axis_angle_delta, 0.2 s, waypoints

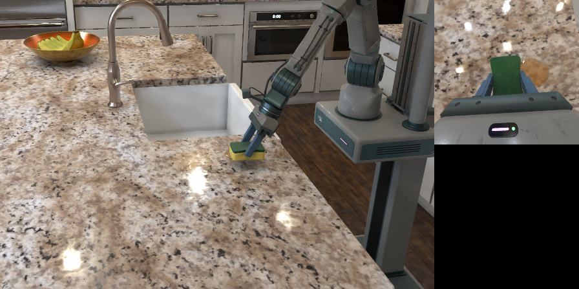R 547 250 310, 47 -2 -88, -5 -100 -1, 55. Camera 989 1643 1012, -22 -88 -43, -97 23 3

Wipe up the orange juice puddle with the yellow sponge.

position: 0.0 -0.8 -0.7; rotation: -0.94 0.35 -0.03 0.2; gripper: 5.4
